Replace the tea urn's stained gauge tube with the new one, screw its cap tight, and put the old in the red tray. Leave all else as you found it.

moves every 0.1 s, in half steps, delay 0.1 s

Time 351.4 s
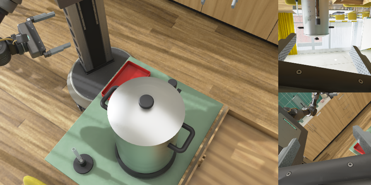C559 R435680421582514556547541421110e338711414 L577696466463527411587477456110e582707578

hold
E509507
E528522
E545536
E548537
E533525
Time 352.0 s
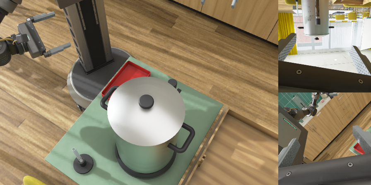C559 R435680421582514556547541421110e338711414 L577696466463527411587477456110e582707578

hold
hold
hold
hold
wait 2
B501500497
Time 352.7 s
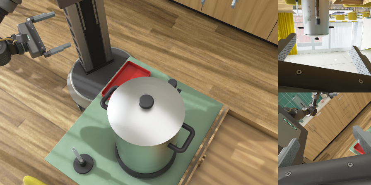C559 R435680421582514556547541421110e338711414 L577696466463527411587477456110e582707578

B505500486
B510500470
L499502495 B512500461
R498502495 B511500466
B506500481
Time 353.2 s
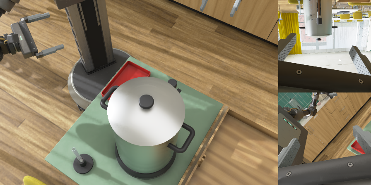C559 R429680418586514549541541418110e332711418 L574696452456527414584477450110e587707563

L501496507
hold
hold
hold
hold
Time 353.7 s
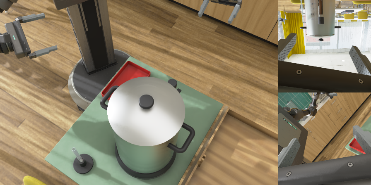C559 R426679417588514546538540417110e329711421 L572696447453527416582477447110e588707557

hold
hold
hold
hold
hold
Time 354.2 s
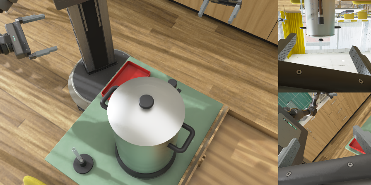C559 R426679417588514546538541417110e329711421 L572696447454527416582477447110e588707557

R514498494496504503460 L500490476503512504460
R531496491494506508460 L501478452506522505460
R544496483492508512460 L502472432509530504460
R548498479491510514500 L496474425512532503460
R552496479489512515460 L486474418513532502461
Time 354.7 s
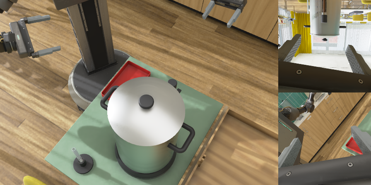C559 R432679415588521542532539414089e334707414 L572692437440530426573482434077e594698536

R555492478486514515460 L473474412515530496500e507412357
R559490475486514515468e539448450 L460480408519528489500e496392365
R560490471487516514500e536440453 L453488409521524484500e484380372
R560490471487518514500e539438456 L444498413524518478500e471382384
R560488471487518514500e548438456 L441502420525514472500e459386392
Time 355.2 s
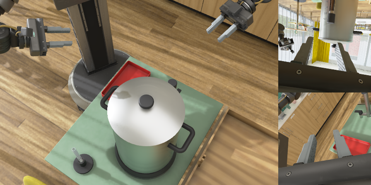C559 R447677408589537528516532407036e344694401 L563688414426544449553491415046e592671502

R562486472487518514500e549434459 L440508431522510468500e451398408
R564486473485518513500e549428463 L444512440521506466500e442406417
R564486473485518513500e546424469 L449514449521502466500e440418427
R563486475486518511500e551428471 L451512454519500465500e436424434
R564486477487520509500e559430475 L451512459517500464500e428426437
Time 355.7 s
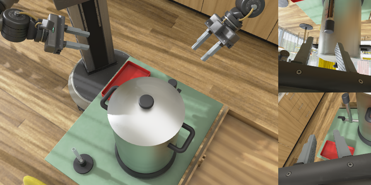C559 R464674401586549510499521402036e357676391 L548690397439571465544494410046e577648481

R563486479487520509500e561428480 L454512462517500464500e420430440
R563486484485520508500e561422485 L456512468517498464500e413436441
R564486486485520508500e568424488 L457510470517498464500e404440445
R562486492486520506500e567428494 L461510475515498463500e399446447
R556488498487518505500e563430499 L463510476515498463500e389458449
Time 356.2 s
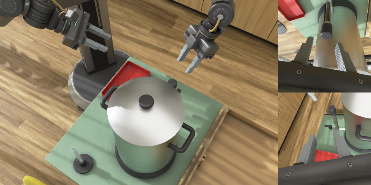C559 R480671396582556489481508402036e374657388 L536693389465591478543495410046e553632466

R546492502489516504500e554440504 L464510478515496465500e383470448
R535494501492512503500e544452506 L466508479515496465500e377486452
R521496501495508502500 L475504483510498474500
hold
hold
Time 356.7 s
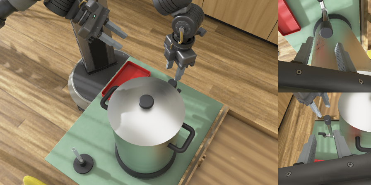C559 R489669396578557476470500405036e383647389 L529695383492599489543493410046e528628456

R504498502
hold
hold
hold
R498500499 L496500500
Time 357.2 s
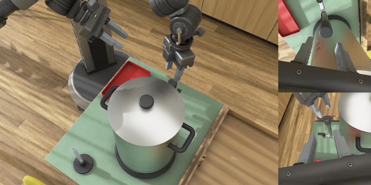C559 R490669396578557476470500405036e383647389 L529695384492599489543493410046e529628456

hold
R500500500
L500498500
hold
hold
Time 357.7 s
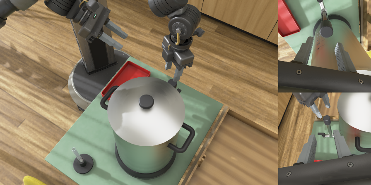C559 R489669396578557476470500405036e383647389 L529695383492599489543493410046e528628456

L500518500
L503538499499500497500
L504550495
L505550494
L503548495
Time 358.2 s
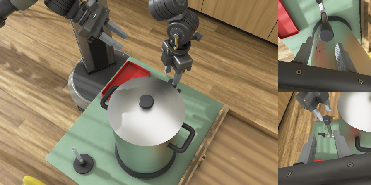C559 R489669396578557476470500405036e383647389 L529703383493599488543493410046e532633455

L501538498
L500522500
L500508500
L500500500500498500500
hold
